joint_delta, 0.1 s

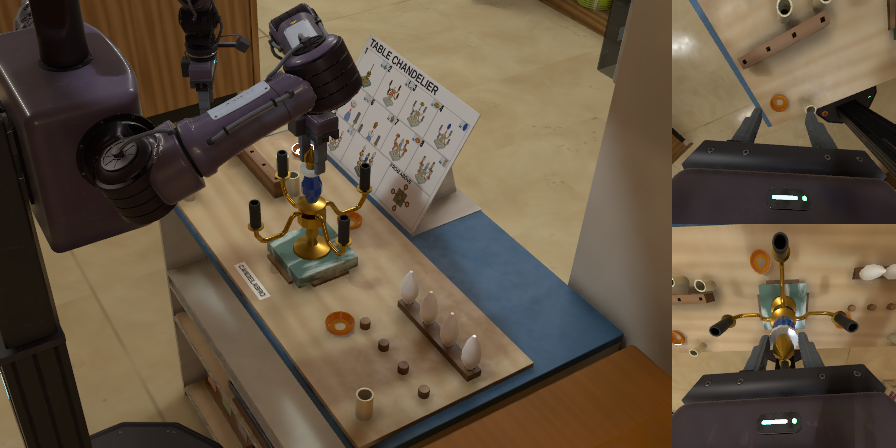R joints 113 10 -110 91 -74 22 167, 475 -2 1058, 0 0 -100, 6 -100 0, 41. L joints 126 72 -132 113 -79 7 -82, 412 364 1008, 0 0 -100, -49 -87 0, 63. Torso joints 793. Base. Camera -199 -1228 2022, 40 67 -62, 86 -50 1

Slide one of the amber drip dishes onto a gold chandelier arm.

R533502502504493531499500 L474519486501527472485515 B500500500
